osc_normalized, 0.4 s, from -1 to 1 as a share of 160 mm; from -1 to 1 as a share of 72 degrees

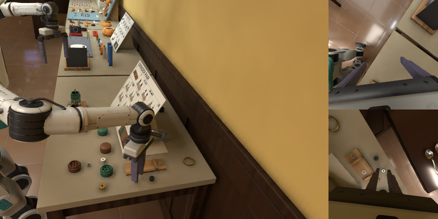R 432 -556 38, 0 0 -100, -87 -49 0, 29. L 420 300 183, 0 0 -100, 93 37 0, 128. Base. Camera 74 -1070 693, 56 65 -51, 79 -60 11

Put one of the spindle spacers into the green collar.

[-0.010, 0.013, -0.112, 0.000, 0.000, 0.000, 0.55, 0.000, 0.000, 0.000, 0.000, 0.000, 0.000, -1.00, 0.000, 0.000, 0.000]
